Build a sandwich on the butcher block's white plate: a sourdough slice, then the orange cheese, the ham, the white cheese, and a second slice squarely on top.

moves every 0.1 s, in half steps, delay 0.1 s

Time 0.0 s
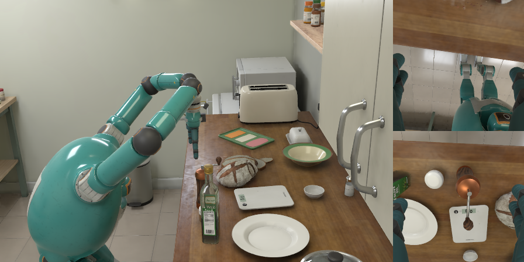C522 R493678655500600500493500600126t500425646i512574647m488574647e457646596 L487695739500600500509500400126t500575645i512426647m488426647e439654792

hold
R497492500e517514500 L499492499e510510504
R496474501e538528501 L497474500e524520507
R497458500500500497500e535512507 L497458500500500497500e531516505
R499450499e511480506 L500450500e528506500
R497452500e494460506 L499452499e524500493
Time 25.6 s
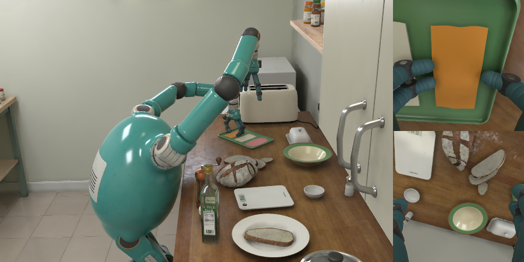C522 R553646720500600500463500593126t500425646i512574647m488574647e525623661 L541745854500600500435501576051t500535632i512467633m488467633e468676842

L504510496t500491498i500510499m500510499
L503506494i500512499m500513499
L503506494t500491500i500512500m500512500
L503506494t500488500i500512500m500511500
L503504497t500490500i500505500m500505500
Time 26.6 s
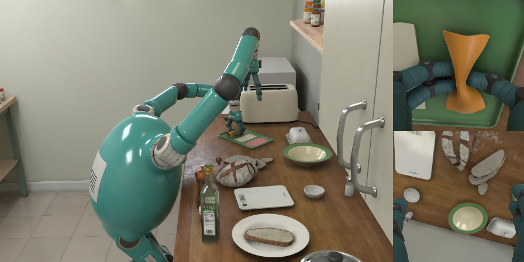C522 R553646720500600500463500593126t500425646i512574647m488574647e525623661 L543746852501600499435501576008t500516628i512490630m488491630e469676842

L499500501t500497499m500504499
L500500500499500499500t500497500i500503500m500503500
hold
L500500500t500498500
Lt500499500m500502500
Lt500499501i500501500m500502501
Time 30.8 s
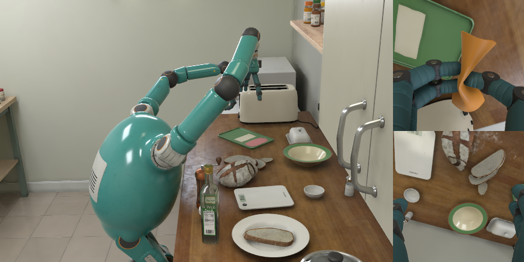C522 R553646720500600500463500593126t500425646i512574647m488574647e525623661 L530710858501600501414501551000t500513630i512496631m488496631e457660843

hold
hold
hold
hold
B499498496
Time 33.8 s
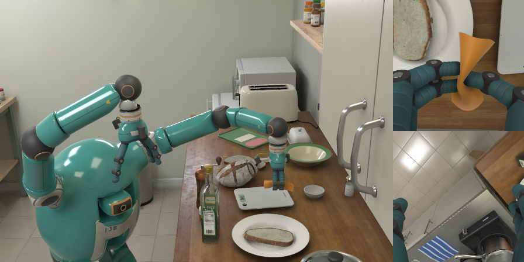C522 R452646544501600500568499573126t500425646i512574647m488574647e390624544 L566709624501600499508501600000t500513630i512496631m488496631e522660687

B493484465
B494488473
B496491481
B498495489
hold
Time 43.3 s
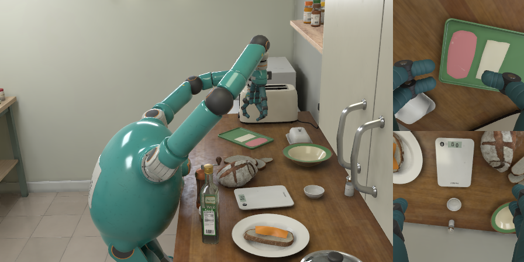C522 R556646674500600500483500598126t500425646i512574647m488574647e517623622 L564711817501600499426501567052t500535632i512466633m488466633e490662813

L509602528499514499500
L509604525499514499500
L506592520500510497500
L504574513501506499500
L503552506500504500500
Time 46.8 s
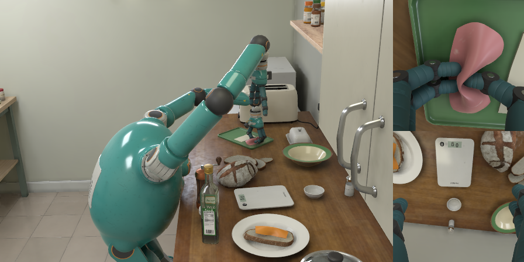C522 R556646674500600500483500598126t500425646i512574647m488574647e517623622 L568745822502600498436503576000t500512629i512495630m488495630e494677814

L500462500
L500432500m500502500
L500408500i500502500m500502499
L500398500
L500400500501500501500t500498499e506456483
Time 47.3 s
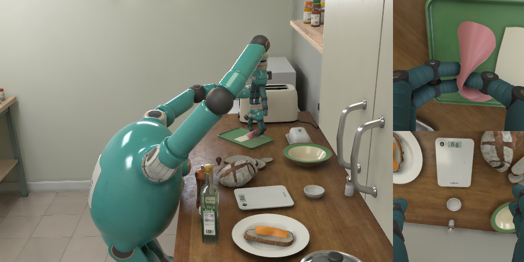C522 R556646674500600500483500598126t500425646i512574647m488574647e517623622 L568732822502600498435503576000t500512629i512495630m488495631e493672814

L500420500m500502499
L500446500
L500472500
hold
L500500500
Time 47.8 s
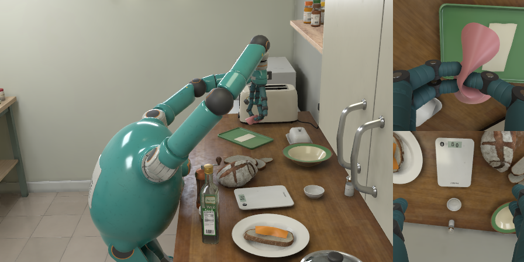C522 R556646674500600500483500598126t500425646i512574647m488574647e517623622 L568713822502600498435502576000t500512629i512496630m488495631e494664811

hold
hold
hold
hold
hold
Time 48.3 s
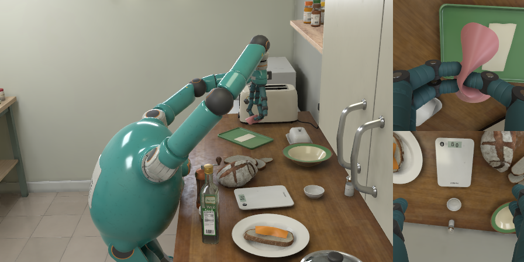C522 R556646674500600500483500598126t500425646i512574647m488574647e517623622 L568713822501600498435502576000t500512629i512496630m488495631e494664811

hold
hold
hold
hold
hold
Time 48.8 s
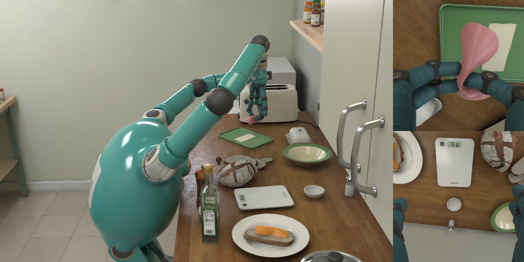C522 R556646674500600500483500598126t500425646i512574647m488574647e517623622 L568713822501600498435502576000t500512629i512496630m488495631e494664811

hold
hold
hold
hold
hold
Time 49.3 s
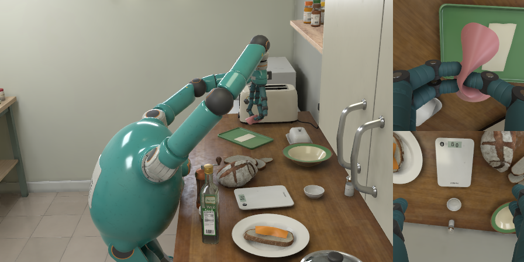C522 R556646674500600500483500598126t500425646i512574647m488574647e517623622 L568713822501600498435502576000t500512629i512496630m488495631e494664811

hold
hold
B499499498
B498496492
B495492483
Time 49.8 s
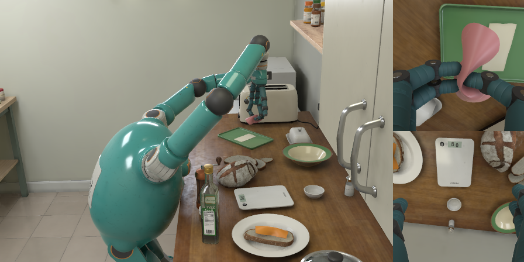C522 R556646674500600500483500599126t500425646i512574647m488574647e517623621 L568713822501600498436502576000t500512629i512496630m488495631e494664810

B492488473
B489484464
B487481456
B484478448
B482474441
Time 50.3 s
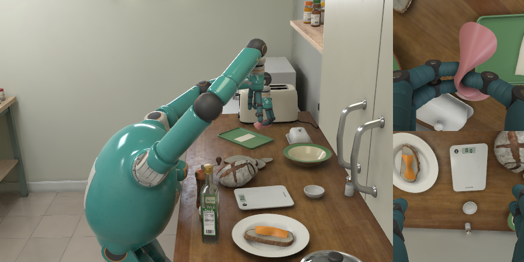C522 R550646653500600500494500600126t500425646i512574647m488574647e505623606 L578713799501600498444502583000t500512629i512496630m488495631e504664796

B480471435
B478470429
B477468425
B476467422
B475466420
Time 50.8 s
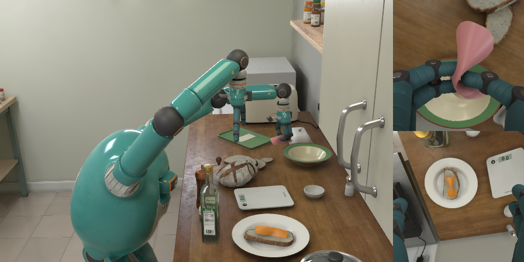C522 R528646610500600501519499598126t500425646i512574647m488574647e473623575 L592713744501600498467502594000t500511629i512496631m488495630e519664759

B474466419
B474466419
B475466420
B476467423
B477469427
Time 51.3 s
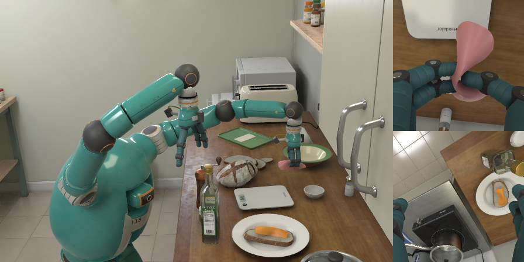C522 R488646566500600501548499588126t500425646i512574647m488574647e425623550 L589713675500600498497502600000t500511629i512495631m488495630e525664712

B479471432
B481473437
B483475444
B485479451
B488482459
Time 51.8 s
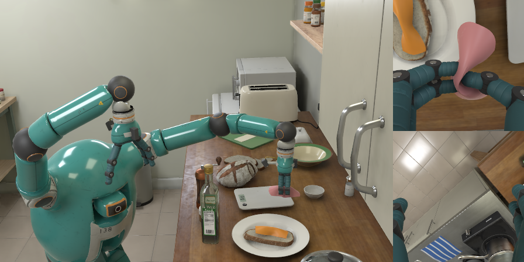C522 R447646541501600500568499573126t500425646i512574647m488574647e382623541 L572713621500600498522502598000t500511629i512495631m488495630e518664673

B491486468
B494490477
B496494486
hold
hold
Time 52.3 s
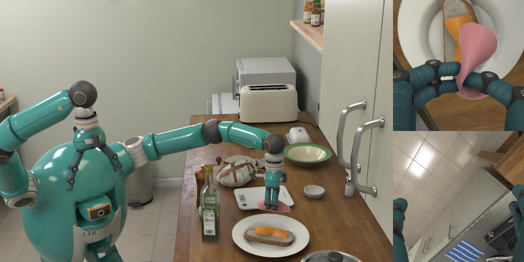C522 R427646534501600500576499565126t500425646i512574647m488574647e362623541 L560713599500600498532502595000t500511629i512495631m488495630e513664657

hold
hold
hold
hold
hold
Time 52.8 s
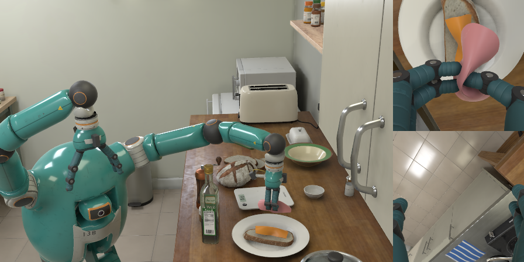C522 R427646534500600500576500565126t500425646i512574647m488574647e362623541 L560713600499600498532502595000t500511629i512495631m488495630e513664657

hold
hold
hold
hold
hold
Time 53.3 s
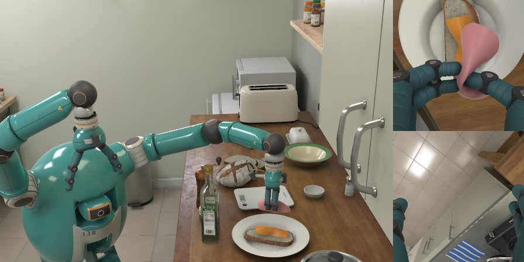C522 R427646534500600500576500565126t500425646i512574647m488574647e362623541 L560713600499600498532502595000t500511629i512495631m488495630e513664657

hold
hold
hold
L496520501500496500500
L494542503500490500500
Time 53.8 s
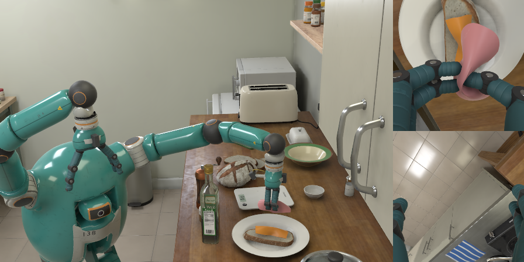C522 R427646534500600500576500565126t500425646i512574647m488574647e362623541 L560713600499600498532502595000t500511629i512495631m488495630e513664657

L492570506501484501500
L489586506503482500500
L489584506503484500500
L492568503500490500500
L496550501
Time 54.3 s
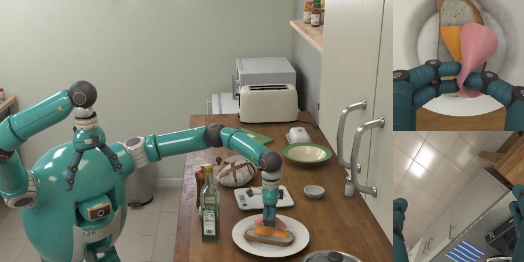C522 R427646534500600500576500565126t500425646i512574647m488574647e362623541 L558731601500600500520500598000t500511629i512496631m488495630e515670661

L499534501500498500500
L500518500
hold
hold
hold
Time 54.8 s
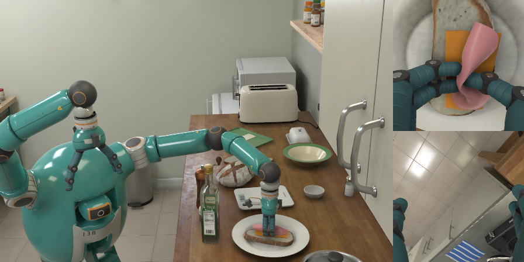C522 R427646534500600500576500565126t500425646i512574647m488574647e362623541 L557739601500600499518501598000t500511629i512496631m488495630e515673662

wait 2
L500500497
Lt500503500i500495500m500495500
L499502496t500512502i500484501m500484501
L500502494t500518500i500481500m500481500
Lt500516500i500482500m500481500
Li500487500m500486500
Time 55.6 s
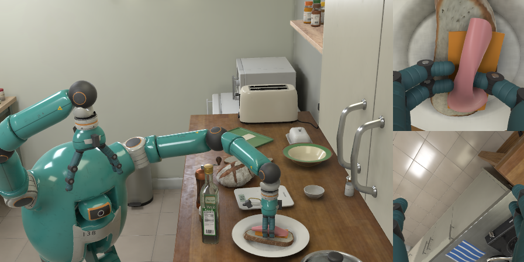C522 R427646534500600500576500565126t500425646i512574647m488574647e362623541 L557739600500600499518501598019t500521630i512484631m488484631e515673661

Li500492500m500492500
hold
hold
hold
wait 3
L499480499t500502500i500497500m500498500
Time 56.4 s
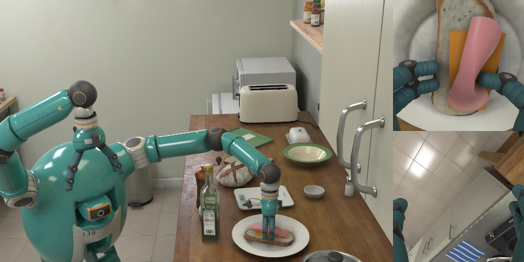C522 R427646534500600500576500565126t500425646i512574647m488574647e362623541 L557739600500600499518501598042t500531629i512471631m488471631e515673661

L499456499
L500428500i500498500m500498500
L499410501500502500500
L487408502499510499500
L477420503500518497500
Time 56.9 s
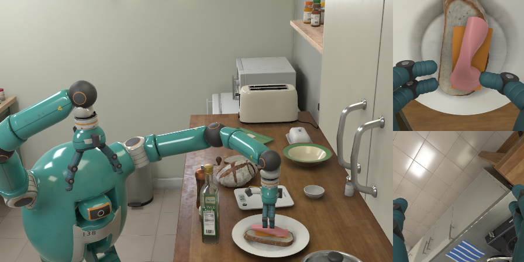C522 R427646534500600500576500565126t500425646i512574647m488574647e362623541 L557725600500600499518501598046t500532629i512469631m488469631e514668661

L472440506500526494500
L470458505499528496500
L476476504499524496500
L483486503500516497500
L492494503500508500500e496488507
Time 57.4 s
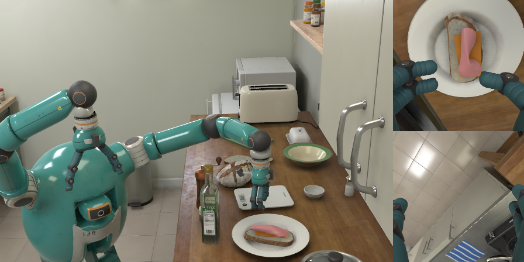C522 R427646534500600500576500565126t500425646i512574647m488574647e362623541 L550710601504600497539501592046t500532629i512469631m488469631e513662667

L497498500e496492504
hold
hold
L508512500500496500500t500497500i500504500m500504500
L516524501501492501500t500496500i500505500m500505500
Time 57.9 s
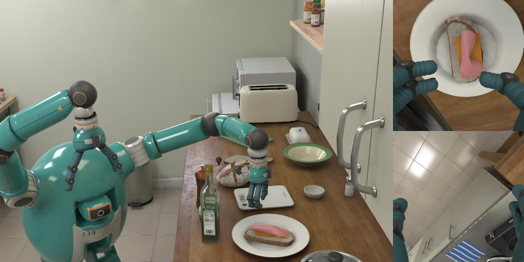C522 R427646534500600500576500565126t500425646i512574647m488574647e362623541 L549710601504600497542501591046t500532629i512469631m488469631e512661668

L518530501501490501500t500494500i500505500m500505500
L520530500500490503500t500495500i500505500m500505500
L521530501500490503500t500496500i500505500m500505500
L521530501500490500500t500497500i500505500m500505500
L518530501500490500500i500505500m500505500
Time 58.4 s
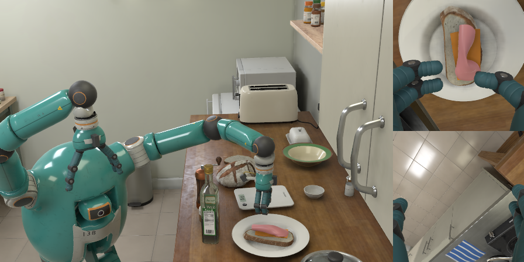C522 R427646534500600500576500565126t500425646i512574647m488574647e362623541 L554717601502600498534501594033t500526630i512475631m488475631e513664665

L518530501501490501500t500497500i500505500m500505500
L521530501500490503500t500497500i500505500m500505500
L520530500500490503500t500496500i500505500m500505500
L518530501501490501500t500496500i500505500m500505500
L518530501500490500500t500496500i500505500m500505500
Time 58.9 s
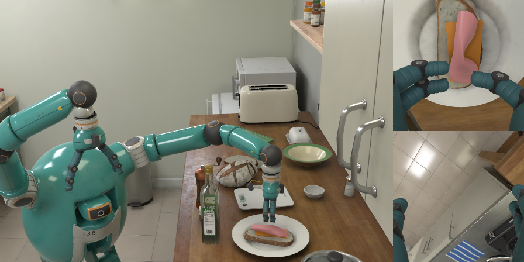C522 R427646534500600500576500565126t500425646i512574647m488574647e362623541 L559725602500600499525501597022t500522630i512482631m488482631e514668662

L514528500500494500500t500496500i500505500m500505500
L510526501500496500500t500496500i500505500m500505500
L506524500t500496500
L503522500t500495500
L500522500t500495500
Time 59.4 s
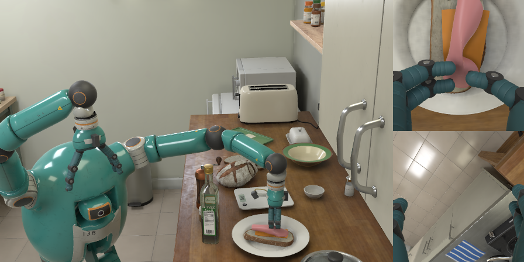C522 R427646534500600500576500565126t500425646i512574647m488574647e362623541 L563733602500600499520501598010t500516630i512489631m488489631e515672659

L500522500t500500499
L500520500t500499498i500503499m500503499
L500518500t500497497i500505498m500505498
L500512500t500495498i500505498
Li500504498
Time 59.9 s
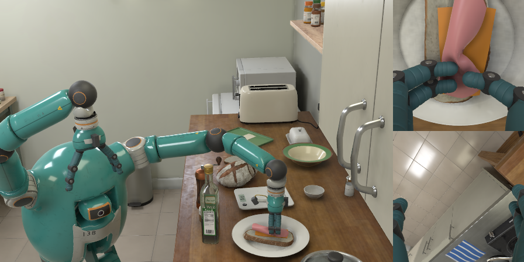C522 R427646534500600500576500565126t500425646i512574647m488574647e362623541 L563738602500600499520501598003t500513628i512492630m488492630e515674660

Lm500502499
Lt500501502i500496502m500496502
hold
hold
hold
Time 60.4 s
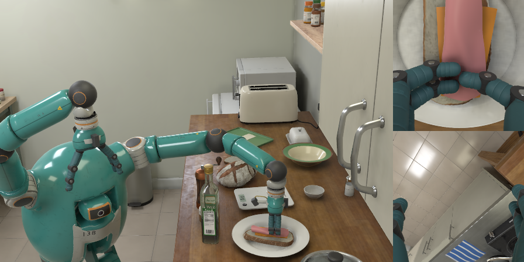C522 R427646534500600500576500565126t500425646i512574647m488574647e362623541 L563739602500600499520501598000t500510629i512493630m488493630e515674660

hold
hold
Li500499500
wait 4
L500482500t500508500i500492500m500492500
L500458500t500516500i500484500m500484500
L497432500t500521501i500479500m500482500
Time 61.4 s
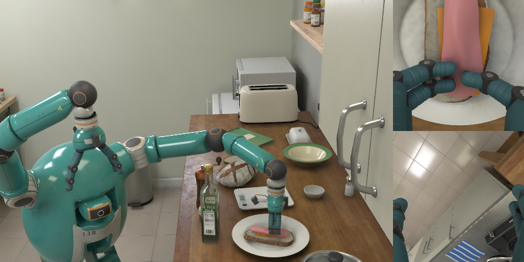C522 R427646534500600500576500565126t500425646i512574647m488574647e362623541 L563736602500600499520501598009t500514629i512488630m488488631e515674660

L492416500t500516501m500483500
L479412499500508500500m500490500
L465422499500516497500
L455440498499524496500m500498500
L450456496499528496500
